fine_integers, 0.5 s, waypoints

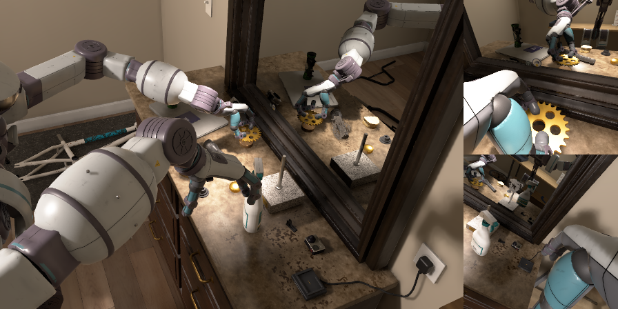R 578 -384 1324, 0 0 -100, 100 0 0, 119, tips 21 -14 152, 30 130 154, 6 130 155. L 948 231 958, 32 -38 -87, -79 -61 -3, 20, tips 25 -30 134, 26 -84 136, 9 -56 80. Base. Camera 314 -1003 2052, 32 68 -66, 92 -38 5
57761,-38384,132444,22207,22219,-4,11900,2126,-1356,15191,2996,12957,15361,573,13025,15452,94834,23075,95757,25521,-12748,7042,1977,2472,-2989,13389,2574,-8446,13567,851,-5566,7982,0,0,0

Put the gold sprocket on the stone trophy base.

57766,-38370,132433,22208,22220,-6,11900,2124,-1353,15192,2996,12954,15362,572,13022,15453,94793,22058,97880,25228,-13157,6968,477,2470,-3688,13089,2674,-7646,13268,852,-5574,7926,-7,14,0
